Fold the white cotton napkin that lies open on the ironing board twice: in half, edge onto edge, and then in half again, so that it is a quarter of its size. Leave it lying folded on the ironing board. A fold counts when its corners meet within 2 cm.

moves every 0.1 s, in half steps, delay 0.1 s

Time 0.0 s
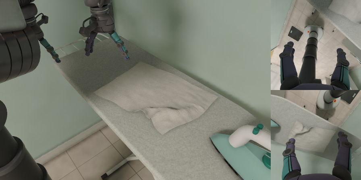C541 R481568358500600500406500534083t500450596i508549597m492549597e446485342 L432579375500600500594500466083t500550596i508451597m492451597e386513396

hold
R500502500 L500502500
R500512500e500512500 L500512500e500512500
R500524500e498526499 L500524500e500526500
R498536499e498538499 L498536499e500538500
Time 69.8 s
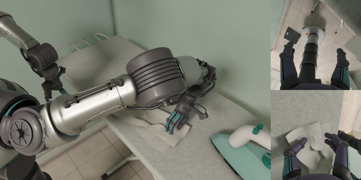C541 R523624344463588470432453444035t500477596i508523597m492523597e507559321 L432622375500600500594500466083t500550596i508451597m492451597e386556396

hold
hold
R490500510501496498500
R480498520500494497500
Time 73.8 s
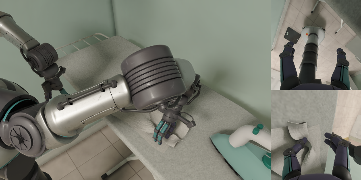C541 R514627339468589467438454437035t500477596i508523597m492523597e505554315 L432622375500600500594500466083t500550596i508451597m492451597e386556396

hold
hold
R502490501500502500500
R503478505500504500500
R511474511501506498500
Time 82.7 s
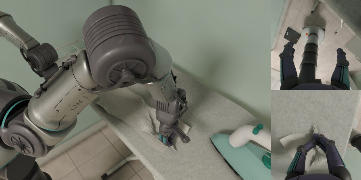C541 R517627336505600503421506439000t500502596i508499597m492499596e493538312 L432622375500600500594500466083t500550596i508451597m492451597e386556396

R486476502496518505500e480482512
R486478502496518505500e481484511
R489480501498514506500t500496500i500502500m500502500e483486509
R493486502499508504500e491492505
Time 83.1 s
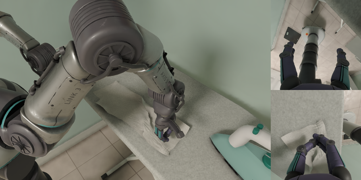C541 R514622337502600501414502450000t500502596i508499597m492499596e489534314 L432622375500600500594500466083t500550596i508451597m492451597e386556396

Re497498500
Rt500501499i500499499m500499499
Rt500503499i500498499m500498499
Ri500497499m500497499
hold
Rt500501499i500499499m500499499
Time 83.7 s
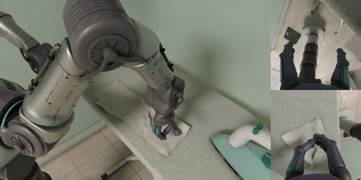C541 R513620337500600500412500453000t500499595i508501596m492501596e488533315 L432622375500600500594500466083t500550596i508451597m492451597e386556396

Ri500499500m500499500
hold
Rt500502499i500498499m500498499
Rt500501499i500499499m500499499
hold
Rt500502499i500499499m500499499
Ri500498499m500498499
R497500500i500499499
R489498511500496500500t500495501i500505501m500505501
R477496525500494500500t500483502i500517502m500517502
R460494545498490499500t500475501i500524501m500524501
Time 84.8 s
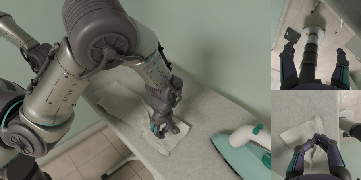C541 R512620339500600500413500451000t500497595i508503596m492502596e488533315 L432622375500600500594500466083t500550596i508451597m492451597e386556396

R445492561498484499500t500479500i500521500m500521500
R435492573500482500500
R430492580500482500500
R427496580500476500500t500499500i500501499m500502499
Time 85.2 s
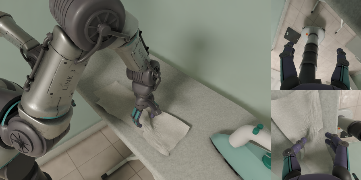C541 R498619354501600499420500440040t500474596i508525597m492525597e481530327 L432622375500600500594500466083t500550596i508451597m492451597e386556396

R427498580502472501500
R427500580502470501500
R427504580500470500500
R425504579500470500500e461514559
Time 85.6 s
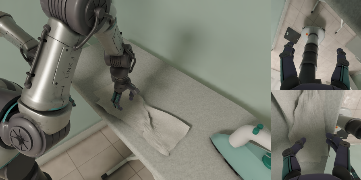C541 R482619372501600499434500424040t500474596i508525596m492526596e474531339 L432622375500600500594500466083t500550596i508451597m492451597e386556396

R429506577502472501500e463518557
R442520564502476501500
R456534547500480500500
R475538529
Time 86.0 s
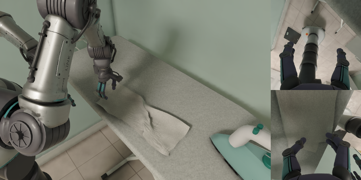C541 R471622384500600500448500415040t500474596i508525596m492526596e469535348 L432621375500600500594500466083t500550596i508451597m492451597e386556396

R491534511
R499520502
hold
hold
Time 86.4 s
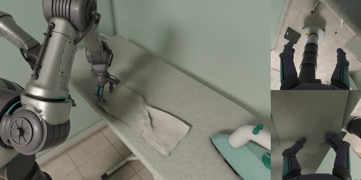C541 R468628387500600500450500413040t500474596i508525596m492526596e467539355 L432622375500600500594500466083t500550596i508451597m492451597e386556396

hold
hold
R501508498
R501516498502498501500
R500514500
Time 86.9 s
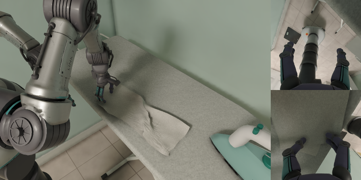C541 R468629387500600500450500413040t500474596i508525596m492526596e467540355 L432622375500600500594500466083t500550596i508451597m492451597e386556396

hold
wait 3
R500500500
R500502500
hold
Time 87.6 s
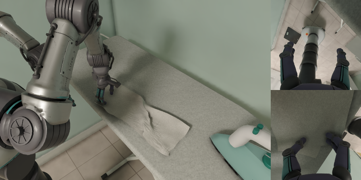C541 R468630387500600500451500413040t500474596i508525596m492526596e468541356 L432622375500600500594500466083t500550596i508451597m492451597e386556396

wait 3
R500502500
Ri500501501
R501502498
Rm500499501
hold
hold
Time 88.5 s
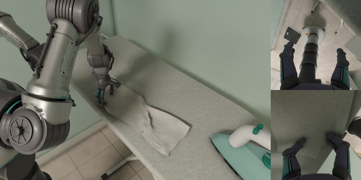C541 R468631387500600500451500413040t500474596i508525597m492526597e468541356 L432622375500600500594500466083t500550596i508451597m492451597e386556396

R500504500
R499504504500506500500
R499502514500516500500
R497502523500524500500i500502501m500499500
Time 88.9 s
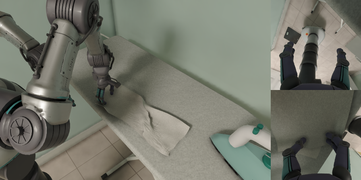C541 R468631387500600500448500414041t500474596i508525597m492526597e468541356 L432621375500600500594500466083t500550596i508451597m492451597e386556396

R496502530500528500500
R497502533501530498500i500499500
R496502530501532498500
R498502529501532498500t500501500i500499500
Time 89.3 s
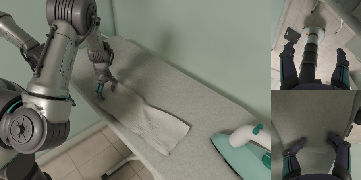C541 R468630393500600499432500427042t500474596i508528597m492526597e466543359 L432622375500600500594500466083t500550596i508451597m492451597e386556396

R497502526500528500500t500499500i500497500
R497502520500518500500t500499500
hold
R500502503503504500500i500497500
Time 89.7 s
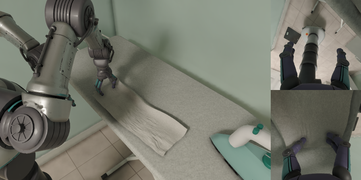C541 R467630398500600499421499439041t500474596i508527597m492526597e464546361 L432621375500600500594500466083t500550596i508451597m492451597e386556396

Rm500498500
Ri500497500
R499502502500500500500
hold
Ri500497500
R502502504500498500500
R504502508500496500500t500501500
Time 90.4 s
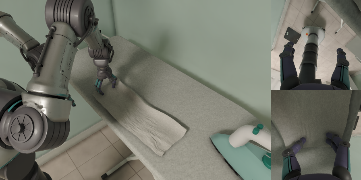C541 R467630398500600500420499440041t500473596i508526597m492525597e464546361 L432621375500600500594500466083t500550596i508451597m492451597e386556396

R507502511501494498500
R509500512501492498500
R507500511
hold
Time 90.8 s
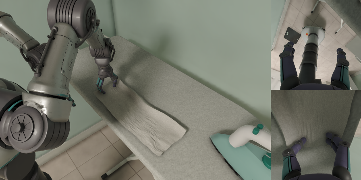C541 R469630400500600500423500436039t500474596i508525597m492525597e465547362 L432622375500600500594500466083t500550596i508451597m492451597e386556396

hold
hold
Rm500500499
R501492498m500500499
R502478497i500499500m500501500
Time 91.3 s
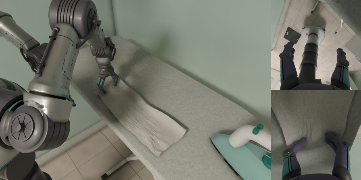C541 R469630400500600500423500436039t500474596i508524597m492524596e465547362 L432622375500600500594500466083t500550596i508451597m492451597e386556396

R508462486i500501500
R517448472500504500500
R528452458500522500500
R535474449500548500500i500501500
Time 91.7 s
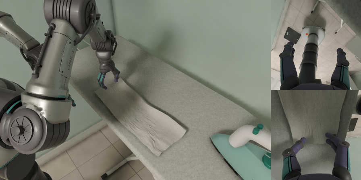C541 R472621395500600500419500441040t500474596i508524597m492526597e467540355 L432621375500600500594500466083t500550596i508451597m492451597e386556396

R541490441500566500500
R547498430500572500500
R552500424500572500500
R554500422500572500500
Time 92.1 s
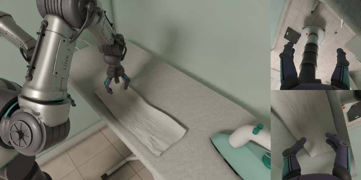C541 R482620381500600500401500488040t500474596i508525597m492526597e469534348 L432622375500600500594500466083t500550596i508451597m492451597e386556396

R554498422500572500500e510484467
R554498422500570500500e511486470
R552500421500570500500
R554500422500572500500
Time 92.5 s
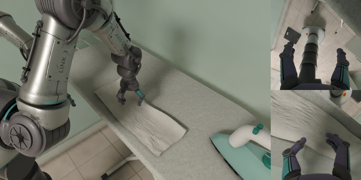C541 R492620366500600500406500533040t500474596i508525597m492526597e471531342 L432621375500600500594500466083t500550596i508451597m492451597e386556396

R549502429500570500500
R539506441498566499500
R529518457498548499500
R522534469500524500500
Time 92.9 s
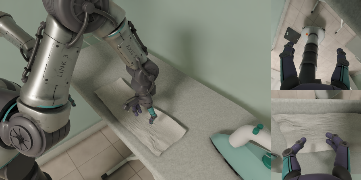C541 R502621352500600500433500575040t500474596i508525597m492526597e476531337 L432622375500600500594500466083t500550596i508451597m492451597e386556396

R513542480
R506538492
R501526498
hold
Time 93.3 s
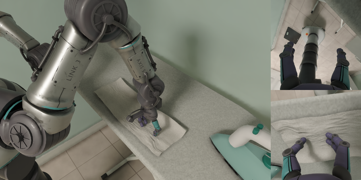C541 R504629349500600500438500578040t500474596i508525597m492526597e484536338 L432622375500600500594500466083t500550596i508451597m492451597e386556396

hold
R499500502
hold
hold
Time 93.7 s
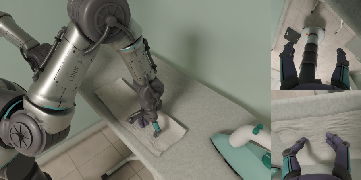C541 R504630349500600500438500578040t500474596i508525597m492526597e484536338 L432622375500600500594500466083t500550596i508451597m492451597e386556396

hold
hold
R498500499
R498502499
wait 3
R500500500
hold
hold
R500500500
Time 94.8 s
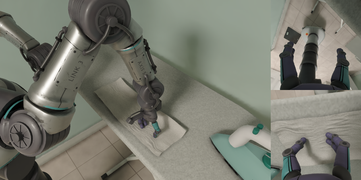C541 R504630349500600500438500578040t500474596i508525597m492526597e484536338 L432622375500600500594500466083t500550596i508451597m492451597e386556396

hold
hold
hold
R500502500
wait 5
Ri500501500
hold
hold
hold
hold
R498502499
hold
R500500500
Rt500499500
hold
hold
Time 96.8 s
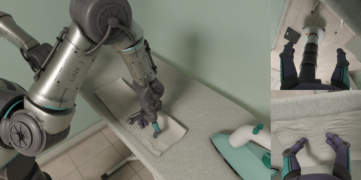C541 R504631349500600500438500578040t500474596i508525597m492526597e484537338 L432622375500600500594500466083t500550596i508451597m492451597e386556396

R504500501500498500500
R510500503500496500500
R515502504500494500500
R516502505498492499500
R513500506498494499500
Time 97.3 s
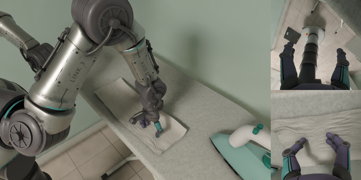C541 R506631350500600500436500576041t500474596i508526597m492526597e485537338 L432621375500600500594500466083t500550596i508451597m492451597e386556396

hold
Ri500499501
hold
hold
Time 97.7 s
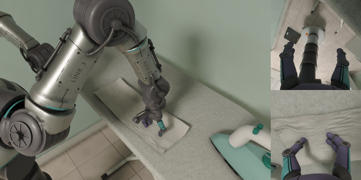C541 R507631350500600500433500575041t500474596i508526597m492526597e486538338 L432622375500600500594500466083t500550596i508451597m492451597e386556396

R504502498
R510502497i500499500
R511502496i500498500
R505502497500500500500i500497500
hold
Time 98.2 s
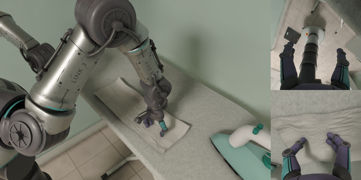C541 R509631350500600500433500575042t500474596i508528597m492526597e487538338 L432622375500600500594500466083t500550596i508451597m492451597e386556396

Ri500495500
hold
R500492500t500498500i500498500m500502500
R498478503
R489460511i500501500
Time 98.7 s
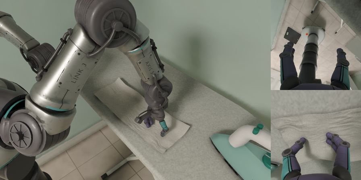C541 R509629350500600500433500575042t500473596i508525597m492526597e486538337 L432622375500600500594500466083t500550596i508451597m492451597e386556396

R475446526i500502500
R458452546500502500500
R444474565
R432492576500504500500
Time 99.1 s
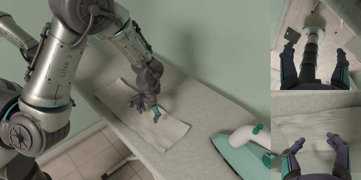C541 R501620359500600500434500575044t500472596i508527597m492527597e474532340 L432621375500600500594500466083t500550596i508451597m492451597e386556396

R430500580
R430500580500504500500
R428500578502504501500
R428500578502504501500e439518541
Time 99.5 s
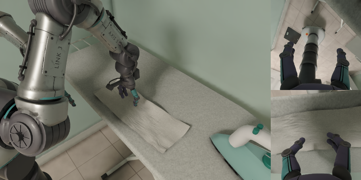C541 R486620376500600500436500577044t500472596i508527597m492527597e463534350 L432622375500600500594500466083t500550596i508451597m492451597e386556396

R430500580500504500500
R432500576
R438500569502502501500e471522523
R451500556502502501500e489518517
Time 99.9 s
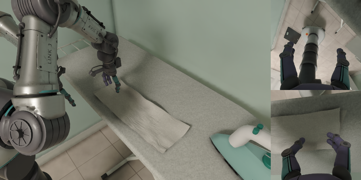C541 R471620392500600500438500578044t500472596i508527597m492527597e452539357 L432622375500600500594500466083t500550596i508451597m492451597e386556396

R466500540500502500500e499514512
R479500524e502508507
hold
hold
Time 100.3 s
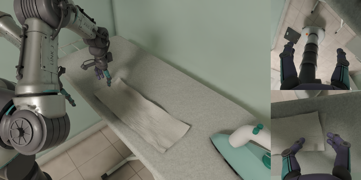C541 R466620398500600499439501579044t500472596i508527597m492527597e452541359 L432621375500600500594500466083t500550596i508451597m492451597e386556396

hold
hold
R500510500
R500524500502502501500e517510508
R500534500e520514510
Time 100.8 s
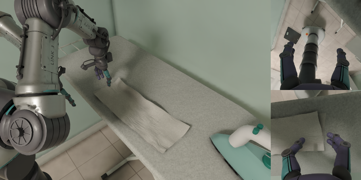C541 R466622398500600500439500579044t500472596i508527597m492527597e453542360 L432622375500600500594500466083t500550596i508451597m492451597e386556396

R500536500
R500532500503500500500
R500526500
R500516497
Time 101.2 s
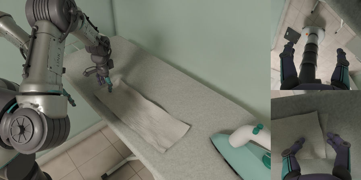C541 R466628399500600501439499580044t500472596i508527597m492527597e455544362 L432622375500600500594500466083t500550596i508451597m492451597e386556396

hold
R500500500
hold
hold
R500502500
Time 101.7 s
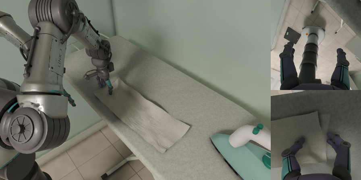C541 R466630398500600501439499580044t500472596i508527597m492527597e455546363 L432622375500600500594500466083t500550596i508451597m492451597e386556396

R498504499
R498504499
R500506500
hold
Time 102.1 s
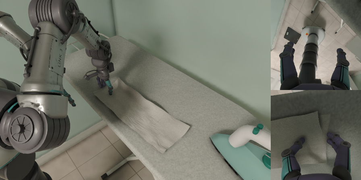C541 R466631398500600501439499580045t500472596i508527597m492527597e455546363 L432622375500600500594500466083t500550596i508451597m492451597e386556396

hold
hold
Rt500504501i500496500m500496500
Rt500505500i500495500m500495500
Ri500495500m500495500
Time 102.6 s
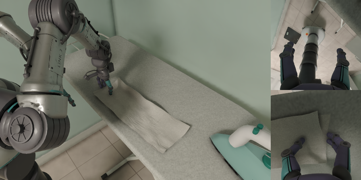C541 R466631398500600501439499580043t500472596i508526597m492526597e455546363 L432622375500600500594500466083t500550596i508451597m492451597e386556396

Rt500505500i500495500m500495500
Ri500495500m500495500
Ri500495500m500495500
Ri500495500m500495500
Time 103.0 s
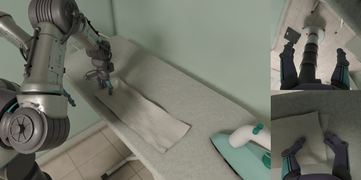C541 R466631398500600501439499580038t500473596i508522597m492520597e455546363 L432621375500600500594500466083t500550596i508451597m492451597e386556396

Rt500505500i500495500m500495500
Ri500495500m500495500
Ri500495500m500495500
Rt500501500i500495500m500495500
Ri500495500m500495500
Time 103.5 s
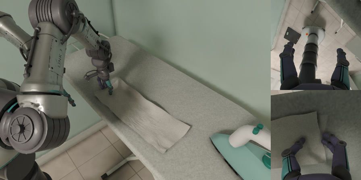C541 R466631398500600501439499580032t500473596i508518597m492515597e455546363 L432621375500600500594500466083t500550596i508451597m492451597e386556396

Ri500494500m500494500
Rt500501501i500494500m500494500
Ri500494500m500494500
Rt500501500i500494499m500493499
Ri500493499m500493499
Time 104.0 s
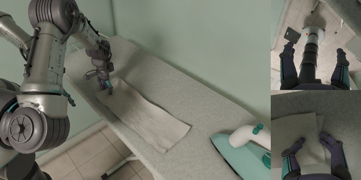C541 R466631399500600502439499580029t500472596i508512597m492512598e455546363 L432621375500600500594500466083t500550596i508451597m492451597e386556396

Ri500494500m500492499
Rt500501500i500495500
Ri500495500m500493499
Ri500494499m500493499
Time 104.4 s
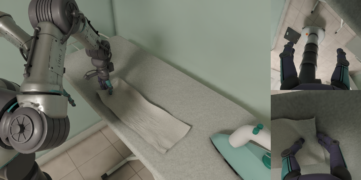C541 R466631399500600502439498579025t500471596i508506597m492508598e455546363 L432621375500600500594500466083t500550596i508451597m492451597e386556396

Ri500494499m500493499
Ri500494499m500493499
Ri500495500m500493499
Rt500501500i500495500m500493499
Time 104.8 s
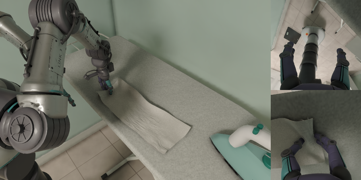C541 R466631399500600502439499579021t500471596i508501597m492505597e455546363 L432621375500600500594500466083t500550596i508451597m492451597e386556396

Rm500493499
R501504496t500505500i500497498m500496498
Rt500510499i500494496m500493496
R500506497t500513498i500492495m500492495
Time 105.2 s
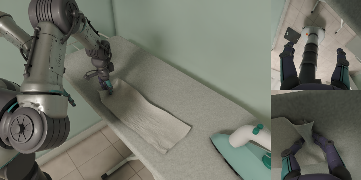C541 R466631398500600501439499580014t500473595i508497596m492500597e455546363 L432622375500600500594500466083t500550596i508451597m492451597e386556396

hold
R499504502t500510499i500495498m500494497
Rt500508500i500496499m500494498
Rt500507500
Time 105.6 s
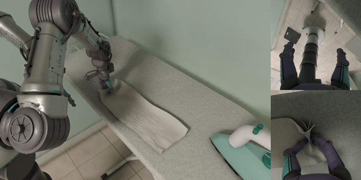C541 R466631398500600501439499580004t500480595i508493594m492496595e455546363 L432621375500600500594500466083t500550596i508451597m492451597e386556396

R500504500t500508499m500494498
hold
Rm500494497
Rm500494497
R501496498
R504488495
R506480492
R507470488t500508498
